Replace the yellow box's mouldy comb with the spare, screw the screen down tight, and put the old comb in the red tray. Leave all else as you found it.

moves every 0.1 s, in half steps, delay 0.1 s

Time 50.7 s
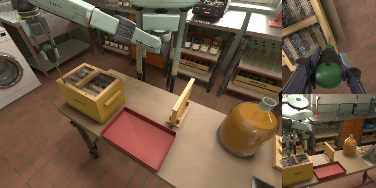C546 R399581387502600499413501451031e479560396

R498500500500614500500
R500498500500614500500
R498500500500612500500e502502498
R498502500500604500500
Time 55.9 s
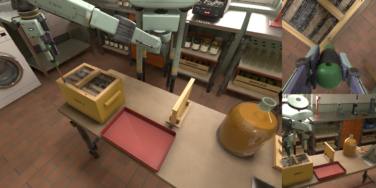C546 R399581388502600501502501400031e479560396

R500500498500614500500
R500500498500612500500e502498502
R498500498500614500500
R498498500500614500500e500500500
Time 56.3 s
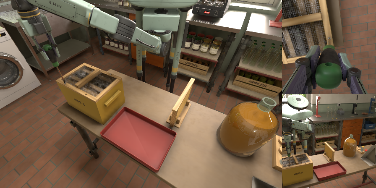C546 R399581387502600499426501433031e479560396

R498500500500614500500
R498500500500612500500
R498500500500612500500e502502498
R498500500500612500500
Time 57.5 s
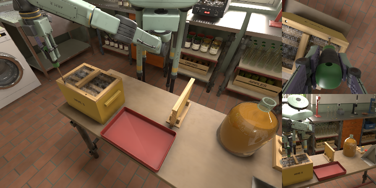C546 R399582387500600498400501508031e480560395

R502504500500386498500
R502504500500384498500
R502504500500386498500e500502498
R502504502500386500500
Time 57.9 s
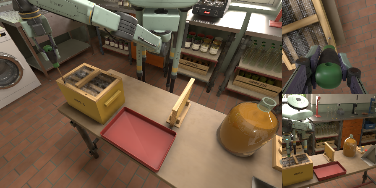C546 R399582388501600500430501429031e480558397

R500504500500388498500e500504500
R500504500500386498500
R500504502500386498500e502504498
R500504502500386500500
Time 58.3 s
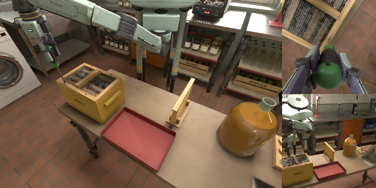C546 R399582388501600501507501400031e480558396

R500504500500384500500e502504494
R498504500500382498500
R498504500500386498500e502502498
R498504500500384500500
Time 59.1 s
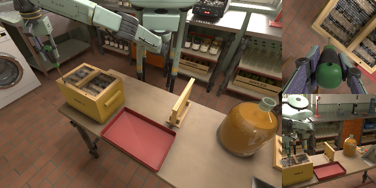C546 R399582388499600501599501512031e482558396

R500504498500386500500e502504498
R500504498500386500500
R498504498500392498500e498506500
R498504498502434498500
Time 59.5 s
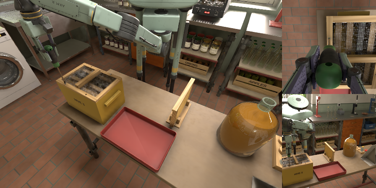C546 R399582388498600500547501589031e482558396

hold
R500504498500496500500
hold
hold
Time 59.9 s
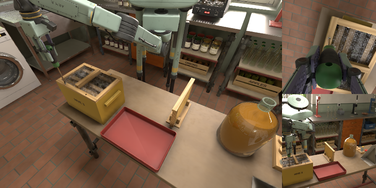C546 R399582388498600499528501596031e481558395

R500496500
R502488500500502500500
R506486502500518500500
R512492505500536500500
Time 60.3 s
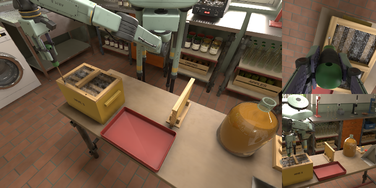C546 R399580388498600500530501595031e481558396

R523494509500564500500
R531494512500590500500
R537492514498602500500e528512472
R539492513498606500500
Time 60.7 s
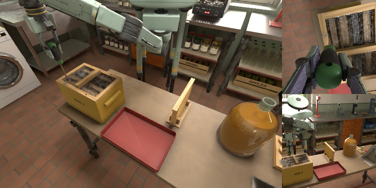C546 R404579390498600500576502565031e486558393

R539494511498606500500
R539494513498606500500e533506480
R541494515498608500500e537500484
R541496513496606500500e537500486
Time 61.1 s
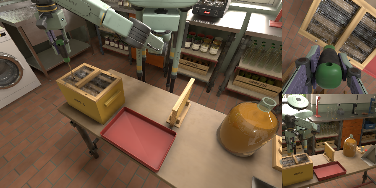C546 R413578393497600500599503489031e493560387

R539496511496608500500e535500488
R539496511496610498500e531500488
R537498512496610498500e531498490
R535500510496608496500e530496494
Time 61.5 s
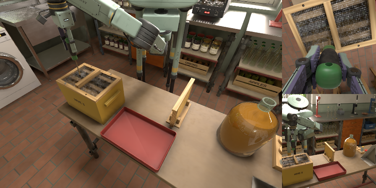C546 R422577396496600499559501420031e501560384

R535500510496610496500e528496496
R535498510496610496500e528498494
R535498510498610496500e528496496
R533500510498610496500e528494498
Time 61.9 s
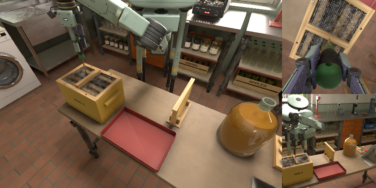C546 R429577398497600498480497402031e508560383

R531500508498610496500e526496498
R531498508498608494500e524496498
R531500510500608494500e524496498
R531500510500608496500e526498498
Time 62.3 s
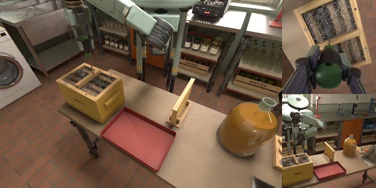C546 R437577400499600498414498450031e514559382

R531500508500606498500e526502496
R531502510500608498500e524502496
R529504512500610496500e524502496
R529504512500608496500e522504497
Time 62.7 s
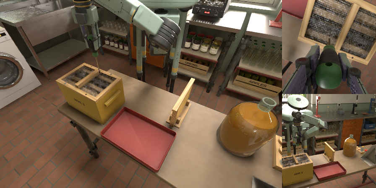C546 R443577402499600498404500529031e520559381

R529504514502608498500e522506495
R527504516502608498500e520510493
R525506516500604500500e516510493
R523508519500598500500e516512493
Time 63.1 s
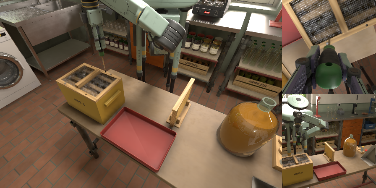C546 R449579406499600499456501590031e524560380

R519506513500574500500e510508495
R513502509500548500500e506504498
R504500506500524498500e502500500
hold
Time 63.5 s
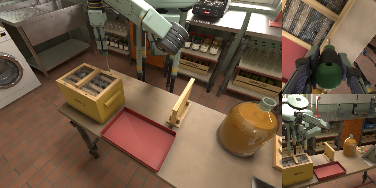C546 R453580408498600499504501600031e527563379

hold
R500500498500500500500
hold
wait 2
R506500498500512502500e506504498
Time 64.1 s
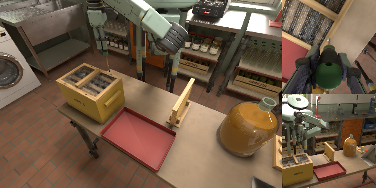C546 R453580408499600499505501600031e527562379

R510502495500524502500e512508495
R508504495500522500500e510508495
R504506496500516500500e506506498
R502508498500508500500
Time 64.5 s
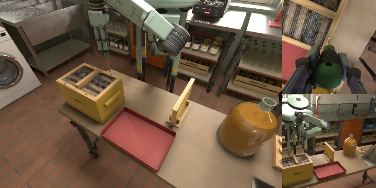C546 R454580408498600500516501599031e528564378

R502508500
R500510500
R500512500500494500500
R500508500500456500500
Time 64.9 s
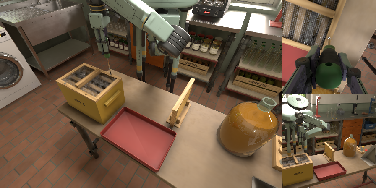C546 R455582407498600500521501598031e529565378

R500506498500414500500
R500506498500394500500e528466524
R500506498500392500500e513480515
R500506498502392500500e504492506
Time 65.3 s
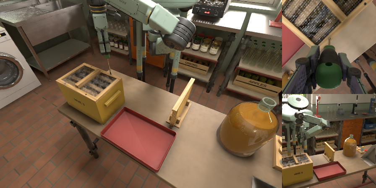C546 R455583407498600498468501595031e534559382

R500506498502388500500e504492506
R500506500500390500500e502496504
R502506500500390500500e498502498
R502504500500392500500e496506494
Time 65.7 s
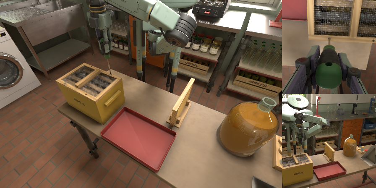C546 R455583407500600498408501540031e535557384

R502504500502392500500e500502498
R502504500502392500500e502500502
R502504500500390500500e500502498
R500504500500390500500e498506496
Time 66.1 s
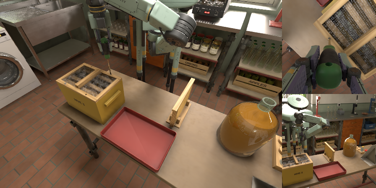C546 R455583407501600498408501461031e534557384

R500504500502392500500e502502500
R500504502500392500500e502502500
R500504502500392500500e500504496
R500504500500394500500e500508494
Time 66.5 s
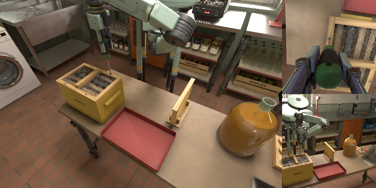C546 R455583407502600500468500405031e534557384

R500504500502390500500e499510492
R500504500500392500500e506500500
R500504502500390500500e506496504
R498504502500392500500e504504500
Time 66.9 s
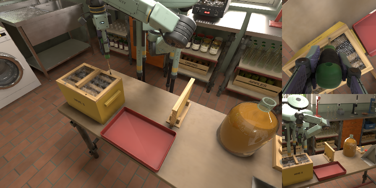C546 R455583407501600502548501412031e534557383

R498504500500394500500e500506496
R498504500502392500500e502502498
R498504500500388500500e506498502
R498504500500390500500e502502500
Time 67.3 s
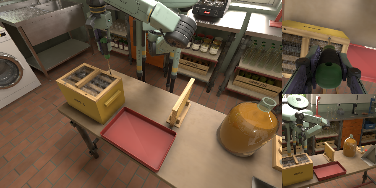C546 R455583407500600502597501475031e535558383

R498504500500392500500e500504498
R498504500500394500500e511486511
R498504500500402500500e515478517
R498504500500438500500
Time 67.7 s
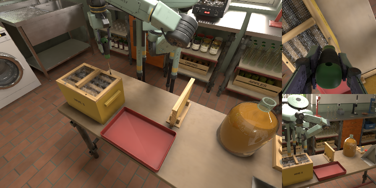C546 R455583408498600501589501546031e536556384

R498504500502478500500e500498502
R500504498502496500500
R500504500
hold
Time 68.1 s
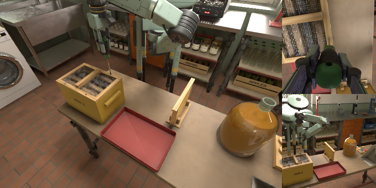C546 R455583407498600500565501576031e537554386

R500496500
R500490500500508500500e491508493
R500490502500548500500e474530474
R500496502500592500500e459550461
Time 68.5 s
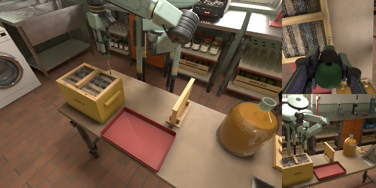C546 R455582407498600500567501574031e537555385

R500500500500608500500
R502500500500612498500e473532480
R502500500500612498500e492504497
R502500500500610500500e502494502
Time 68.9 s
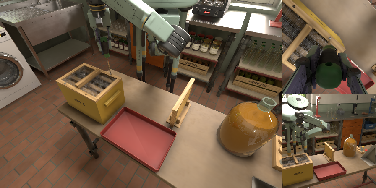C546 R455581407499600502600501506031e529565378

R502500500500612502500e504494504
R502500500500612500500e504494504
R502500498500612500500e502494504
R500500498500612500500e502494504
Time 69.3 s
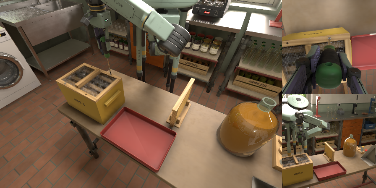C546 R455581407501600502570501429031e529564378

R500500498500612500500e502494504
R500500498500612500500e502494504
R500500498500614502500e502496502
R500500500500614502500e502498502
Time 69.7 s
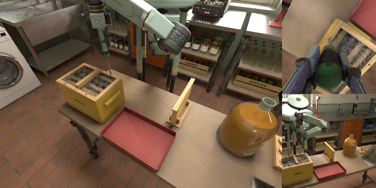C546 R455582407502600501493501400031e529562379

R500498500500612500500e500498502
R500498498500614500500e498500500
R498500498500616500500e498500500
R498500500500614500500e500500500
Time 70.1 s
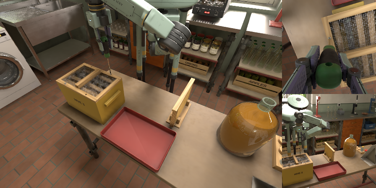C546 R455581407502600499419501441031e529562379

R498500500500610500500e498502498
R498500500500612500500e498504496
R498500500500612500500e500504498
R498500500500614500500e500506498
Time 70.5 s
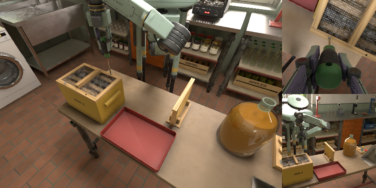C546 R455582407500600498403501524031e529563379

R498500502500614500500e498506496
R498500502500604500500e500506496
R500506502500564500500
R500512500500514500500e506502500
